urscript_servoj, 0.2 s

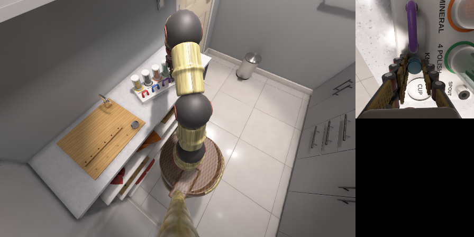R joints 48 17 32 81 0 49 -119, 445 -452 70, 1 -1 -100, 95 -32 1, 25. Torso joints 174. Base. Camera 11 134 795, 25 -37 -89, -83 -55 0
servoj([0.8321, 0.3011, 0.5526, 1.4154, 0.0056, 0.8557, -2.0815])
rq_move(206)
set_torso([0.174])
set_base([0.000, 0.000, 0.0000])

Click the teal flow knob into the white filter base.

servoj([0.8324, 0.3077, 0.5528, 1.4062, 0.0034, 0.8669, -2.0801])
rq_move(173)
set_base([0.000, 0.000, -0.0002])
